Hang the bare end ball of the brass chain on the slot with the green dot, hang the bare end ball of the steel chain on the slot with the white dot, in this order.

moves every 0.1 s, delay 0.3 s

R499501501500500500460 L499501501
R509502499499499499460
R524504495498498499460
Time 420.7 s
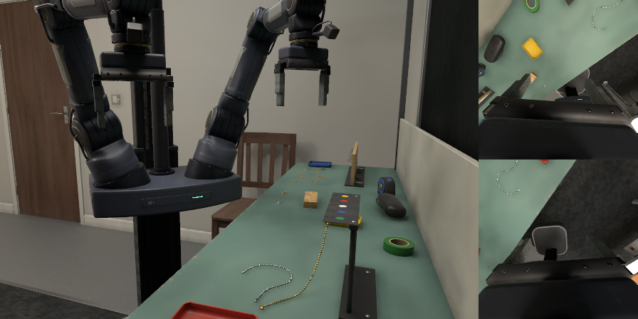C509 R451511415500600500409500459110e394444469 L537502460500600500409500459110e520443537

R540506491496496498460
R550508488494495497460
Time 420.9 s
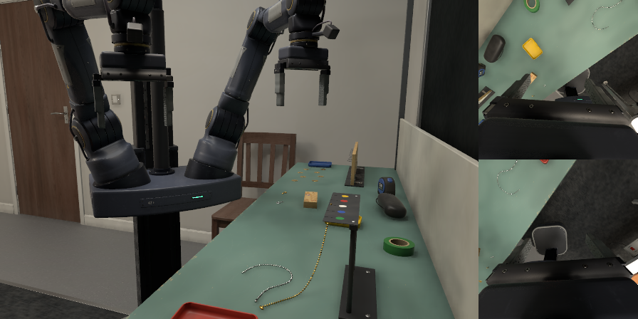C509 R451511415500600500409500459110e394444469 L537502460500600500409500459110e520443537

R554509487492493496460
R556509487491492495463
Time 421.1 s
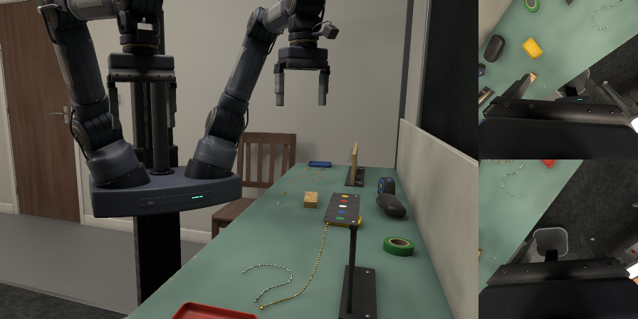C509 R457512414501600498410500457083e397445467 L537502460500600500409500459110e520443537

R558510486490490493500 L499500501
R557510486489489492500
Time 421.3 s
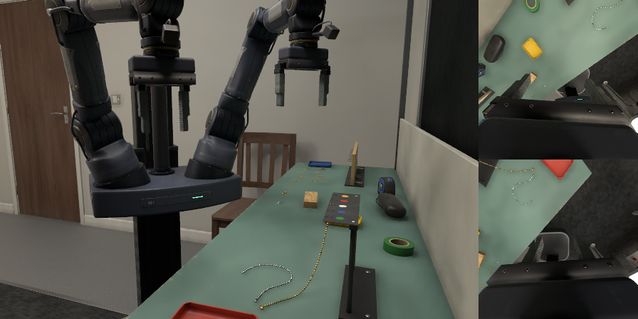C509 R468513411503600494411500453054e403447464 L537502460500600500409500459110e520443537

R557510486488488491500
R558511486487486489500
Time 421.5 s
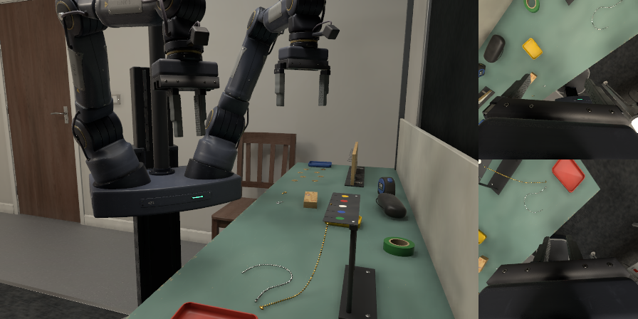C509 R480515408507599488415500448025e411450461 L537502460500600500409500459110e520443537

R557512487487484488500
R557513487486482486500
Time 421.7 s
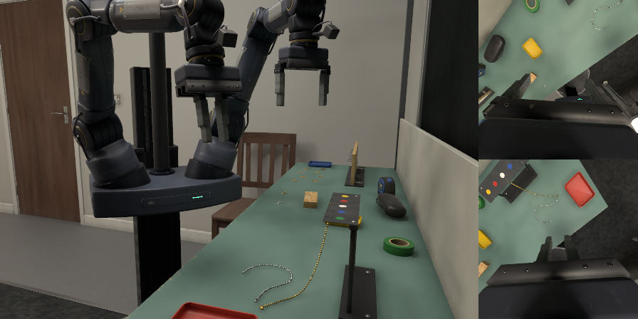C509 R492517404514597481419500441024e417453459 L537502460500600500409500459110e520443537

R557514486487481484500
R555516486488479484500
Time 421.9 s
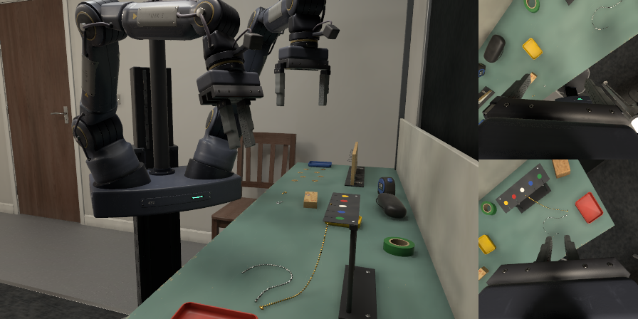C509 R504519401523594475426500433024e423456458 L537502460500600500409500459110e520443537

R550519488492479487500
R545521489495479492500
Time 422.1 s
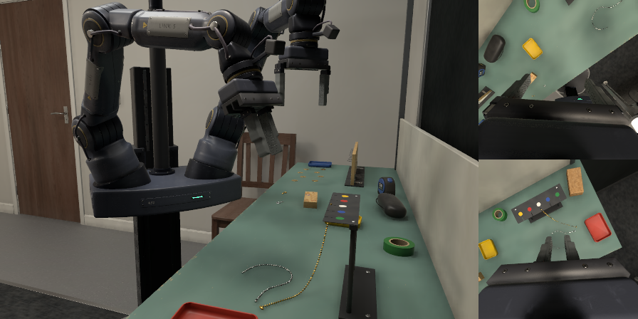C509 R516522398536588470435500424024e427459456 L537502460500600500409500459110e520443537

R533521491498484496500
R520519495499491498500
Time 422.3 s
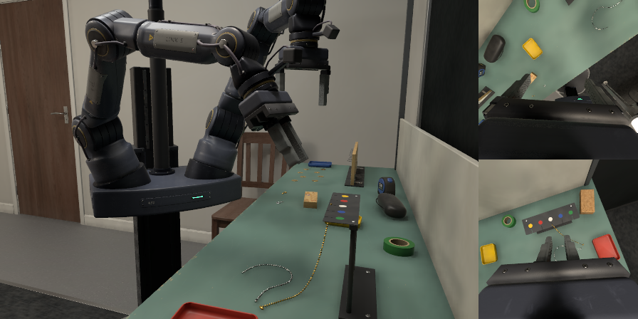C509 R527526396549582470447500415024e430464452 L537502460500600500409500459110e520443537

R508512498
R502505500
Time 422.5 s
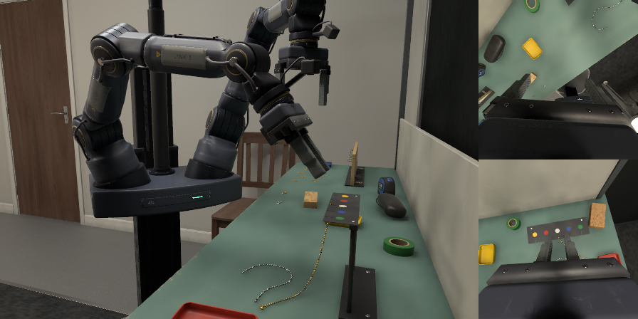C509 R537530393556579476460500408024e434473447 L537502460500600500409500459110e520443537

hold
hold
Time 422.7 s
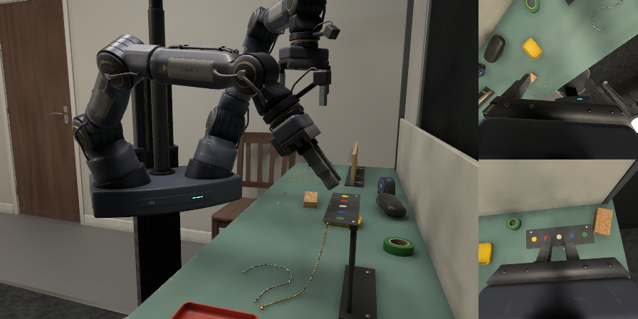C509 R540534392557579478464500407024e438479445 L537502460500600500409500459110e520443537

hold
hold
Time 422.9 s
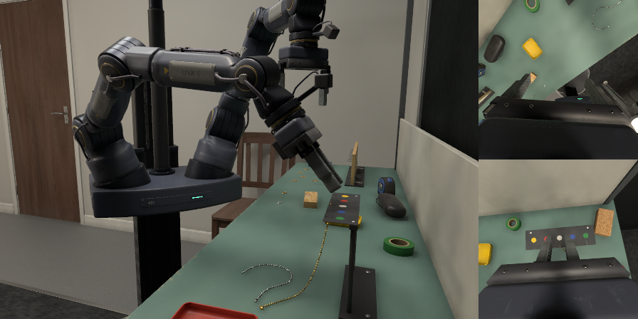C509 R540534392558579478464500407024e439480444 L537502460500600500409500459110e520442537

R498500501
hold
R498500501
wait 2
R498507500500499500487
R498513500
R498516500
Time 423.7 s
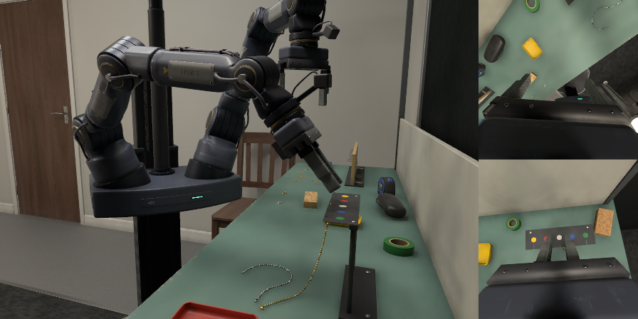C509 R540534392558579478464500407024e438480444 L537502460500600500409500459110e520443537

R498512501
R498508501
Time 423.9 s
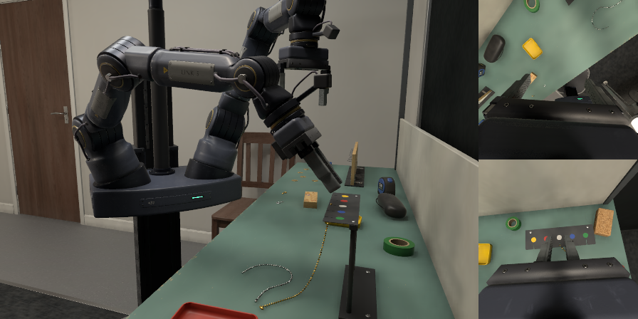C509 R540535392558579478464500407024e438480444 L537502460500600500409500459110e520442537

R499504500
hold
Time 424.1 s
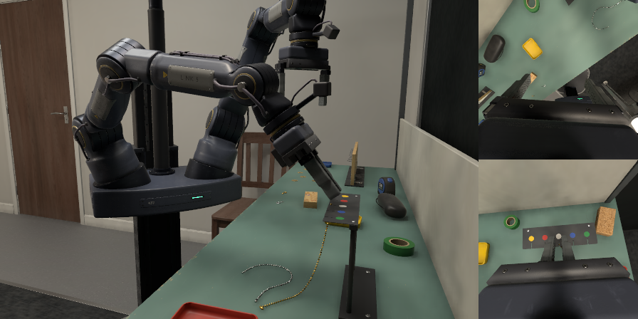C509 R540538392558579478465500406011e438481443 L537502460500600500409500459110e520443537

R499501501
hold
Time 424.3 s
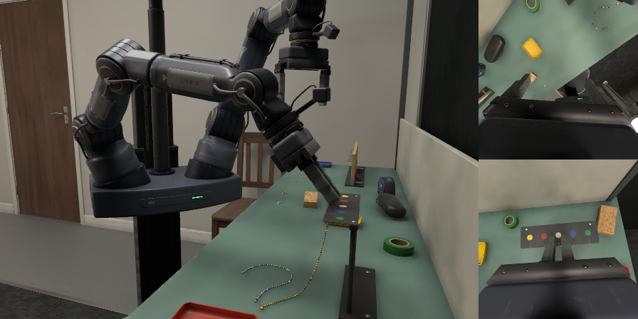C509 R540540392558579478465500406011e438482443 L537502460500600500409500459110e520443537

hold
R498500501500499500497
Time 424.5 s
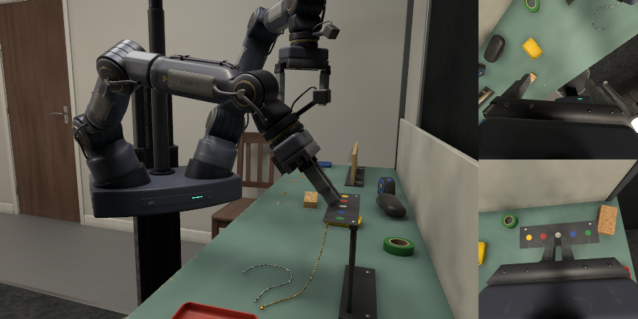C509 R540540392558579478465500406011e438482443 L537502460500600500409500459110e520443537

hold
R499500500500500500500
R499500501500500500497
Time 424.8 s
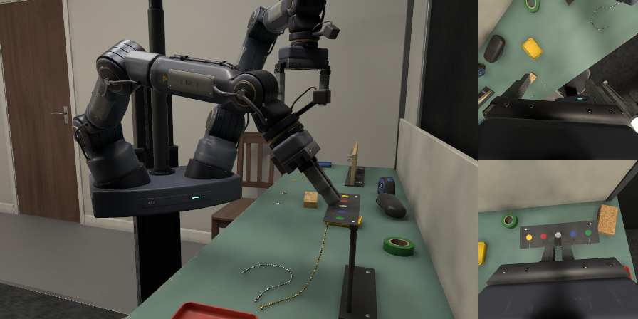C509 R540540392558579478465500406011e438482443 L537502460500600500409500459110e520442537

hold
hold
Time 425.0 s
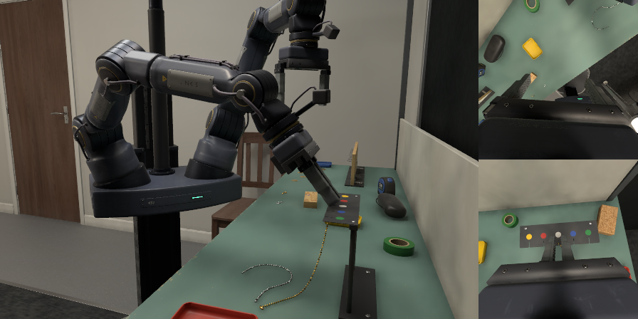C509 R539540392558579479466500406006e438482443 L537502460500600500409500459110e520443537

hold
hold
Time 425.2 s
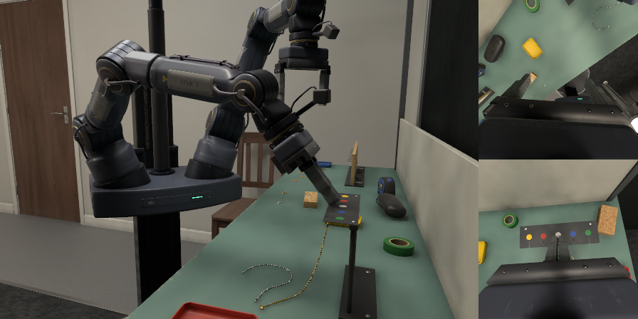C509 R540540392558579479465500406002e438482443 L537502460500600500409500459110e520442537

R498500501
R496500502
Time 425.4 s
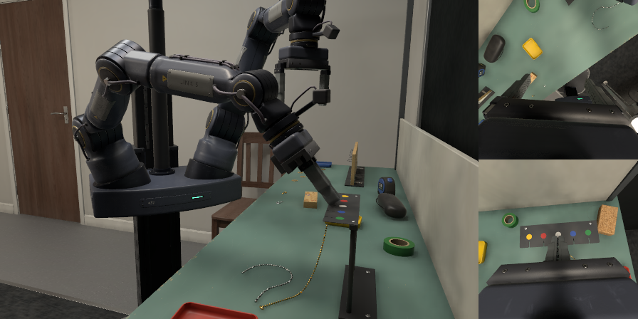C509 R540540392558579479466500406002e438482443 L537502460500600500409500459110e520442537

R494500502
R493500501
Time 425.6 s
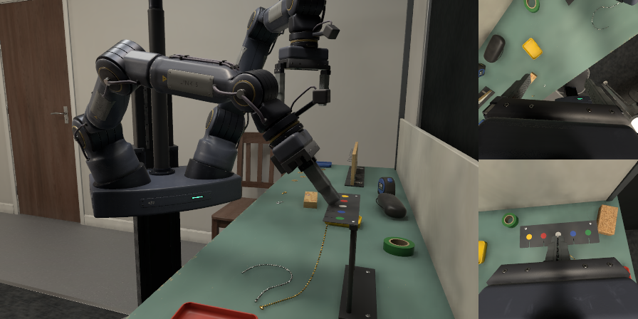C509 R540540392558579479466500406002e438482443 L537502460500600500409500459110e520443537

R488500493
R483500484
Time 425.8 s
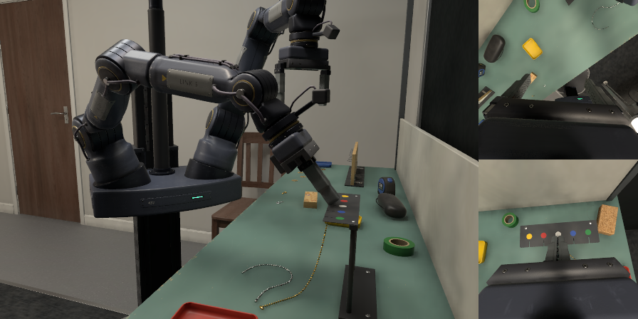C509 R539540392558579479466500406002e438482443 L537502460500600500409500459110e520443537

R482500473
R486500469
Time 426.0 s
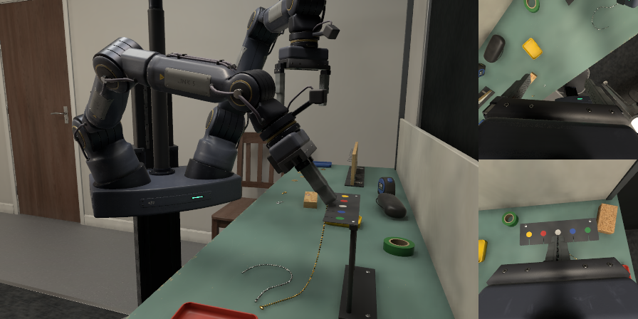C509 R538540392558579479465500406002e436481443 L537502460500600500409500459110e520443537

R491501473
R497501483
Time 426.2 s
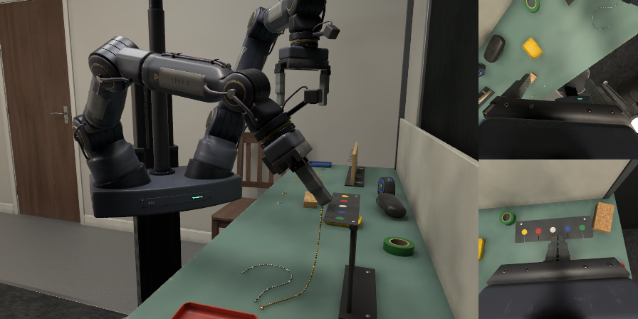C509 R535540389558579479465500406002e434481441 L537502460500600500409500459110e520443537

R500500493
hold
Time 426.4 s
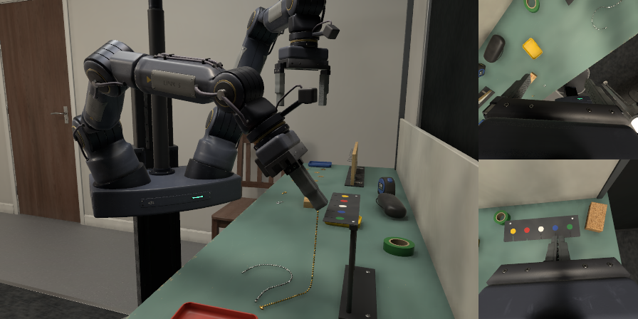C509 R532540383558579479466500406002e433484439 L537502460500600500409500459110e520443537

hold
hold
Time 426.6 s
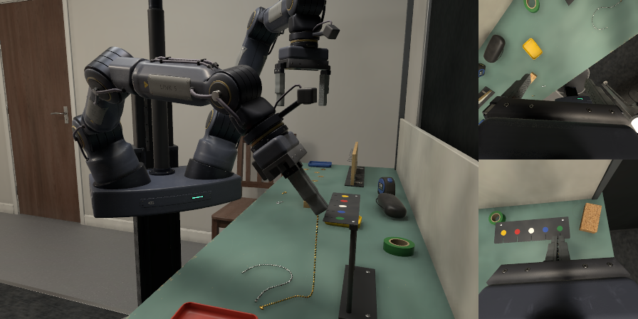C509 R531540379558579479466500406002e434487438 L537502460500600500409500459110e520443537

hold
hold
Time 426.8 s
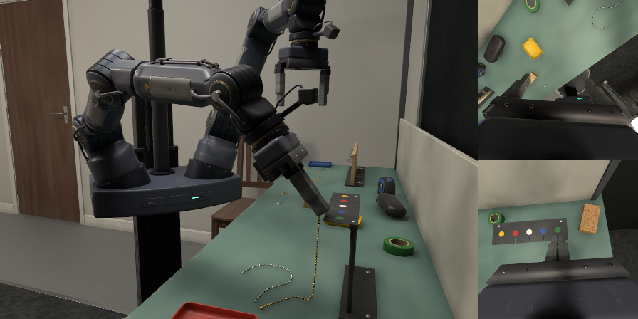C509 R531540378558579479466500406002e435488438 L537502460500600500409500459110e520442537

hold
hold
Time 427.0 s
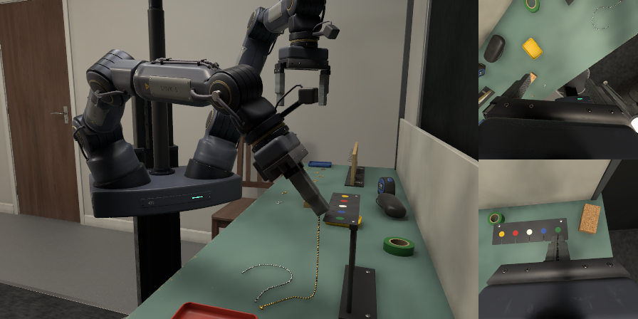C509 R531540378558579479466500406002e435488438 L537502460500600500409500459110e520442537

hold
hold
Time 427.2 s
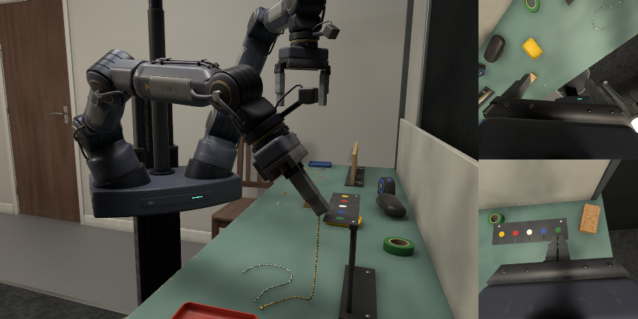C509 R531540378558579479466500406002e435488438 L537502460500600500409500459110e520442537

hold
hold
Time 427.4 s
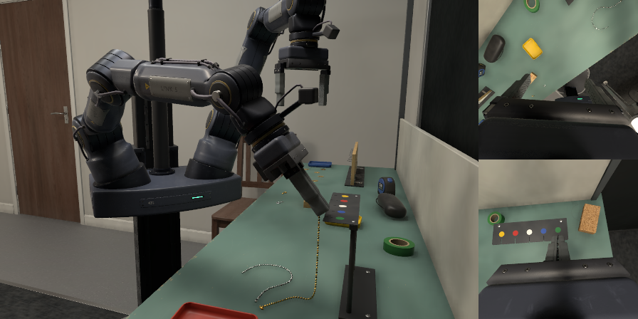C509 R531540378558579479466500406002e435488438 L537502460500600500409500459110e520442537

hold
hold
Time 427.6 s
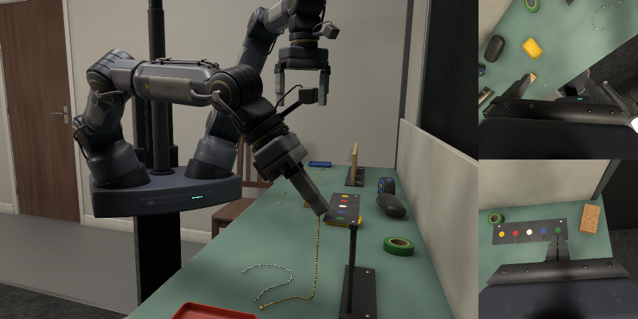C509 R531540378558579479466500406002e435488438 L537502460500600500409500459110e520442537

hold
hold
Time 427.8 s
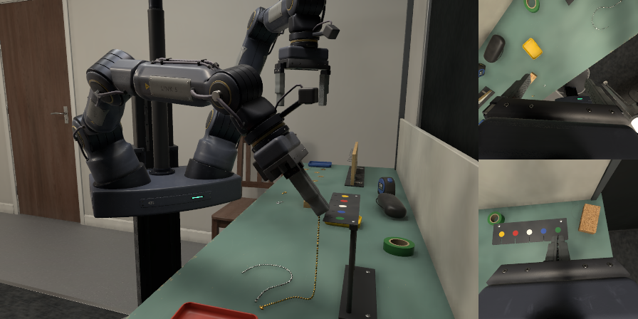C509 R531540378558579479466500406002e435488438 L537502460500600500409500459110e520442537

hold
R500501500
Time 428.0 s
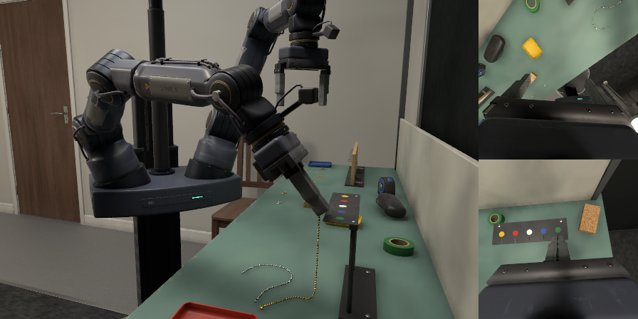C509 R531540378558579479466500406002e435488438 L537502460500600500409500459110e520442537

R501501500
R502500500
R503500500
